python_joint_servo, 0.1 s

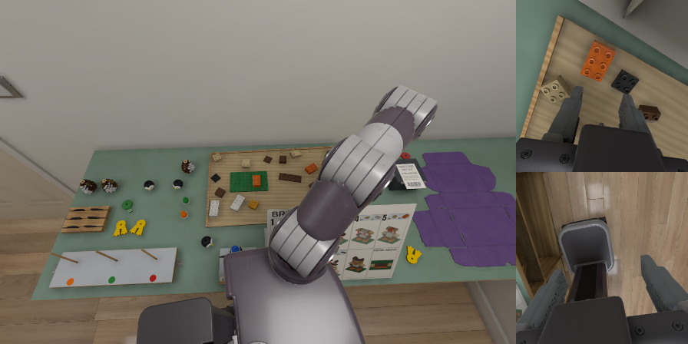R joints -5 -4 38 123 0 24 5, 307 -166 239, 0 0 -100, 0 -100 0, 94. L joints 38 43 32 93 -3 12 -113, 349 415 71, 0 1 -100, -98 -20 0, 48. Torso joints 803. Base. Head 81 57. Camera -47 71 865, 9 54 -84, 99 -16 0
right.servo_j([-0.089, -0.064, 0.655, 2.138, -0.002, 0.412, 0.091])
right.gripper.move(0.094)
left.servo_j([0.659, 0.744, 0.555, 1.619, -0.049, 0.215, -1.979])
left.gripper.move(0.048)
torso.move(0.803)
base.move(0.000, 0.000, 0.000)
head.move(1.411, 0.992)

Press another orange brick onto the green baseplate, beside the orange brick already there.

right.servo_j([-0.090, -0.065, 0.656, 2.140, -0.001, 0.412, 0.090])
left.servo_j([0.576, 0.792, 0.554, 1.583, 0.014, 0.204, -2.168])
head.move(1.409, 0.992)
